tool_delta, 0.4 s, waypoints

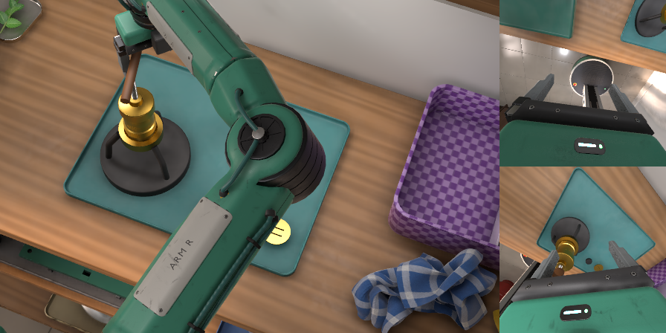R -126 1116 806, 0 100 0, 90 0 43, 100. L -503 996 638, 1 100 -1, 95 -1 -32, 110. Camera 2095, 2 88 48, 100 -2 0

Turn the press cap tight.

R458530500500500473499 L500501500500500500500
